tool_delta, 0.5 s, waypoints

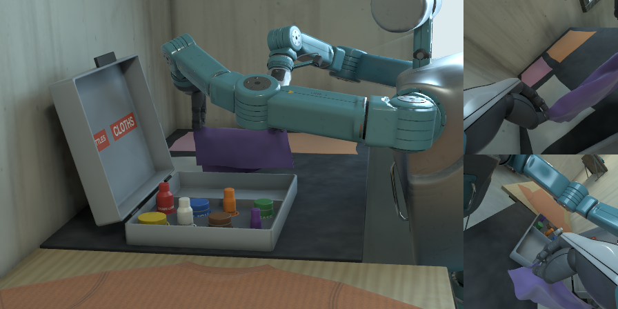R 104 391 1742, 0 100 0, -33 -1 -94, 0, tips 15 43 122, 22 56 125, 4 54 124. L -97 392 1783, 1 100 0, -11 0 -99, 0, tips 16 -42 123, 22 -56 125, 4 -56 124. Base. Camera 540, -1 25 97, 100 3 0

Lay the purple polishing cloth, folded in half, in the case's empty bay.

R515651586501500500500t501510496i499491496m500498499 L481652583500499500501t501489496i499508497m500502499 B500500500
